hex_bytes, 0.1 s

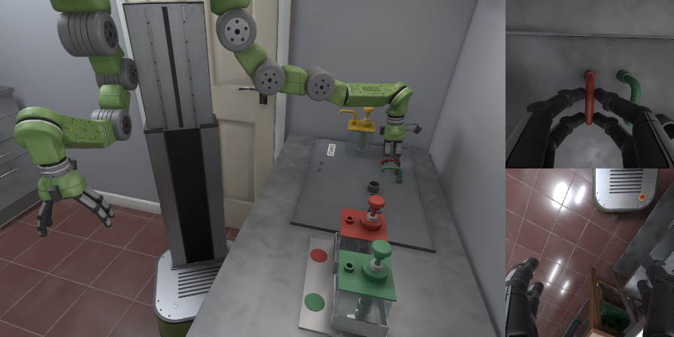R -444 498 572, 0 100 0, 98 0 21, 126, tips 18 -74 147, 18 74 147, -18 74 147, -18 -74 147. L 535 581 1026, 11 99 -4, -30 0 -95, 7, tips 18 11 147, 18 -12 147, -18 -12 146, -18 11 147. Base. Camera 1454, -1 52 86, 100 1 0

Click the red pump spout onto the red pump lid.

800800800800800800000800800800800800800800800800800800800800800800800800800FFF8007E77F580081A7F380081A7F48007DE7EE800800800
